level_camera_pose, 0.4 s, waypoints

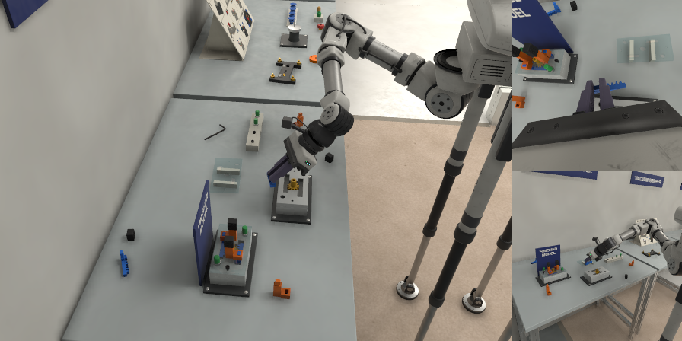R 49 827 962, -69 72 -11, -15 0 99, 11. Base. Camera 952, 0 64 76, 100 0 0
R512707491431572489485500599011 B500500500

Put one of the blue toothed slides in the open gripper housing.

R531708493431572506509500600000
